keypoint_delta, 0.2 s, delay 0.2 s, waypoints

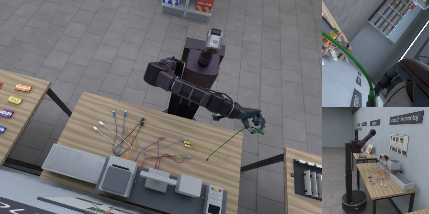R 415 660 222, 50 9 -86, 86 0 51, 2, tips 16 28 91, 16 47 92, 6 38 53, -8 36 47, -18 35 42. Base. Camera 2210, 5 90 43, 100 -6 0

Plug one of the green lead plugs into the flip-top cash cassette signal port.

R501501499504500501496500497t503523484i506477479m500500500r500499501l501499501 B501500500
